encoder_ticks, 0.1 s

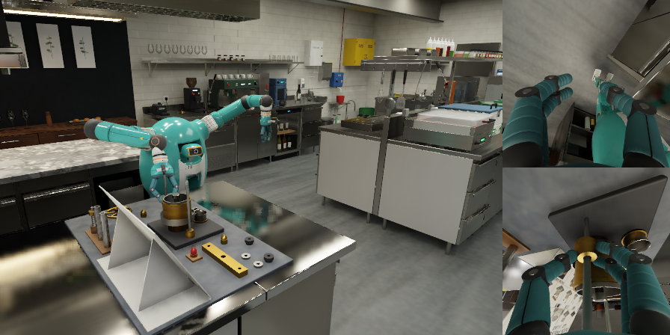R joints 108 97 -101 110 83 -68 -28, 477 -450 132, 38 -20 -90, 43 90 -2, 23, tips 0 -21 145, 12 22 146, -12 17 145. L joints 128 99 -104 109 -65 96 -42, 364 385 217, -1 0 -100, 27 -96 0, 40, tips 0 29 145, 12 -28 146, -12 -28 146. Torso joints 486. Base. Camera 1544 -1213 658, -60 74 -30, 78 63 0
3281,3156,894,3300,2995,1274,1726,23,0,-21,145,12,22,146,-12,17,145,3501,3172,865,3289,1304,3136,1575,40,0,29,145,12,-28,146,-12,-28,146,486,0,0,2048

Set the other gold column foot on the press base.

3229,3139,868,3314,2946,1334,1770,8,0,-5,139,12,7,142,-12,10,143,3498,3170,863,3288,1304,3133,1572,40,0,29,145,12,-28,146,-12,-28,146,487,0,0,2048
